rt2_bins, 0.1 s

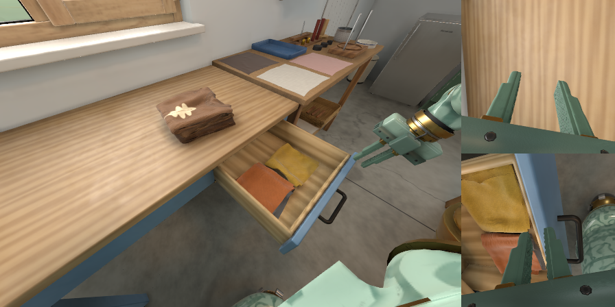R 339 -479 796, 24 26 -94, -91 -27 -31, 15. L 533 283 983, 55 -20 -81, -83 0 -56, 40. Base. Head -26 49. Camera 257 -34 1127, 59 -29 -75, -43 -90 0

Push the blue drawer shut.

0 124 124 122 131 125 129 219 128 128 128 128 128 128 163 128 128 128 128 128
